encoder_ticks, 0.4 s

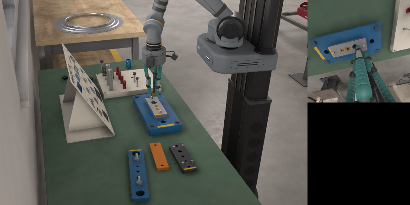R joints -77 99 38 126 -5 18 -61, 376 43 104, 0 0 -100, 57 -82 0, 23. Torso joints 854. Base. Camera 685 1518 879, -18 -86 -48, -98 20 1
1166,3174,2486,3478,1996,2258,1354,23,854,0,0,2048

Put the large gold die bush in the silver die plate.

1146,3165,2523,3477,2008,2215,1394,18,854,0,0,2048
